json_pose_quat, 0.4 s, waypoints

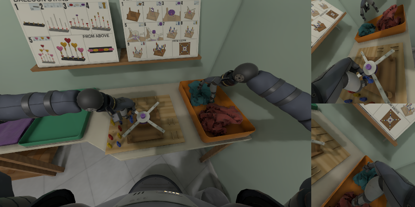R 564 -286 221, 0 1 -100, 95 32 0, 92, tips 15 -7 124, 24 101 125, 6 100 125, -10 40 66, -21 40 60. L 425 128 196, 0 0 -100, -77 64 0, 0, tips 15 -37 124, 16 -58 125, 7 -45 63, -10 -43 56, -22 -42 51. Base. Head 0 49. Camera 128 0 633, 66 0 -75, 0 -100 0
{"right": {"position": [0.564, -0.286, 0.221], "rotation": [0.002, -0.585, -0.811, -0.002], "gripper": 0.092, "thumb": [0.015, -0.007, 0.124], "index": [0.024, 0.101, 0.125], "middle": [0.006, 0.100, 0.125], "ring": [-0.010, 0.040, 0.066], "little": [-0.021, 0.040, 0.060]}, "left": {"position": [0.425, 0.128, 0.196], "rotation": [0.002, 0.424, -0.906, 0.000], "gripper": 0.000, "thumb": [0.015, -0.037, 0.124], "index": [0.016, -0.058, 0.125], "middle": [0.007, -0.045, 0.063], "ring": [-0.010, -0.043, 0.056], "little": [-0.022, -0.042, 0.051]}, "base": [0.000, 0.000, 0.000], "head": [0.000, 0.853]}

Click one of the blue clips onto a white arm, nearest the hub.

{"left": {"position": [0.425, 0.116, 0.184], "rotation": [0.001, 0.454, -0.891, 0.003], "thumb": [0.016, -0.049, 0.120], "index": [0.018, -0.047, 0.121], "middle": [0.006, -0.045, 0.063]}}
